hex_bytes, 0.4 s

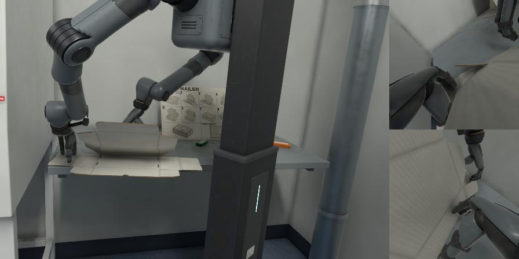R -206 352 1245, 34 94 4, -93 34 -13, 96, tips 17 -13 122, 28 94 126, 6 107 125, -18 106 121. L -444 406 1169, 6 100 4, 27 3 -96, 63, tips 16 -5 123, 27 -84 125, 6 -84 124, -16 -86 121. Base. Camera 1224, 2 22 97, 100 -8 0

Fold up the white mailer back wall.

7E25258657B185486E0338008008007FC80C8068007F18008008008007FC8007FB80080080062F800800800800800800800800800800800800800800800
